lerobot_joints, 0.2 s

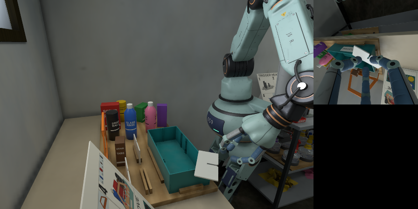R joints -66 39 100 -39 64 44, 281 364 150, 34 -45 -83, 68 72 -11, 24, tips 0 -20 147, 17 10 146, -17 10 147. Torso joints 303. Base. Camera 616 726 455, -27 -90 -33, -96 29 0
{"j1.pos": -66.1, "j2.pos": 39.2, "j3.pos": 100.1, "j4.pos": -39.0, "j5.pos": 63.6, "j6.pos": 44.1, "grip.pos": 17, "thumb_x.pos": 0.0, "thumb_y.pos": -19.7, "thumb_z.pos": 146.8, "index_x.pos": 17.3, "index_y.pos": 9.7, "index_z.pos": 146.4, "middle_x.pos": -17.2, "middle_y.pos": 10.1, "middle_z.pos": 146.5, "t1.pos": 303.2, "forward.pos": 0.0, "left.pos": 0.0, "turn_left.pos": 0.0}

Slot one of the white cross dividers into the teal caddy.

{"j1.pos": -67.6, "j2.pos": 41.6, "j3.pos": 98.4, "j4.pos": -40.9, "j5.pos": 66.4, "j6.pos": 38.1, "grip.pos": 17, "thumb_x.pos": 0.0, "thumb_y.pos": -19.7, "thumb_z.pos": 147.2, "index_x.pos": 17.8, "index_y.pos": 9.5, "index_z.pos": 146.7, "middle_x.pos": -16.9, "middle_y.pos": 9.7, "middle_z.pos": 147.0, "t1.pos": 303.2, "forward.pos": -0.1, "left.pos": -0.2, "turn_left.pos": 0.0}
